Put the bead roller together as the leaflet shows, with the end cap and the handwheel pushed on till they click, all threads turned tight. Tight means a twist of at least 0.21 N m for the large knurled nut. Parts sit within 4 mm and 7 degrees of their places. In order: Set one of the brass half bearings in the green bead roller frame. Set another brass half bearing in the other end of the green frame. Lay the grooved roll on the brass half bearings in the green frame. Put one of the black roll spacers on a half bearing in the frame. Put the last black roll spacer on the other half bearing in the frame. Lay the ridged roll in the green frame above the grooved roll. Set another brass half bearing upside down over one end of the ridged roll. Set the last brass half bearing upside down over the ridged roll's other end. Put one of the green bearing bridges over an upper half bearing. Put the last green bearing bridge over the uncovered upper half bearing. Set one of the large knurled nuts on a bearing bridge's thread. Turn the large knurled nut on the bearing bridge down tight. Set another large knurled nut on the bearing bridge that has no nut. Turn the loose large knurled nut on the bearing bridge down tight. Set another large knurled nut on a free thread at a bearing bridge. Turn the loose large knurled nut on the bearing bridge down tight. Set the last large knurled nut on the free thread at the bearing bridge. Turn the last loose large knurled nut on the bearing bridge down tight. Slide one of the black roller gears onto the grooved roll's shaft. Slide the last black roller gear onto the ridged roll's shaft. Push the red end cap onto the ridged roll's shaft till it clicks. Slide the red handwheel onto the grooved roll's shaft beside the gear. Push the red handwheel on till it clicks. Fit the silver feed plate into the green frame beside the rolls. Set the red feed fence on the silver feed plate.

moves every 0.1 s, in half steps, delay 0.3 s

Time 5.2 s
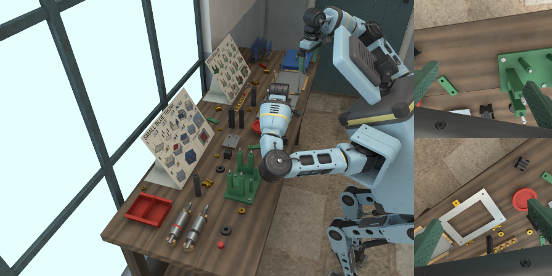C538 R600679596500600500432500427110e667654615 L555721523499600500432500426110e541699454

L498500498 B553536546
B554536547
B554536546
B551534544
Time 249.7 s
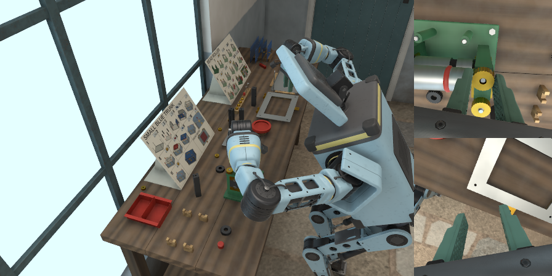C538 R591722620501600500476500597042e660695640 L519733486500600501429501429027e526685409

L500504500500622502500
L500504500500620502500e498508502
L500504500500622502500
L500504500500622502500
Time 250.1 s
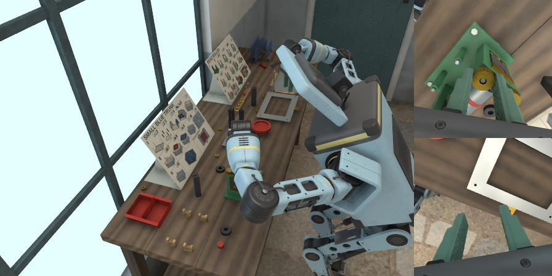C538 R591722620500600500476500597042e660695640 L519733486500600501400500500027e525688409

L500504500500622502500e498510502
L500504500500622502500
L500504500500622502500
L500504500500622502500e496516499
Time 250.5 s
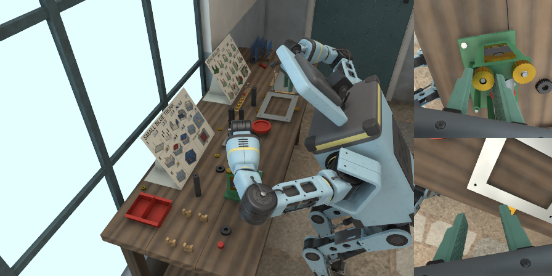C538 R591722620501600500476500597042e660695640 L519733486500600501446499584027e524691409

L500504500500622500500
L500504500500622500500e498512498
L500504500500620500500
L500504500500620500500e498512498
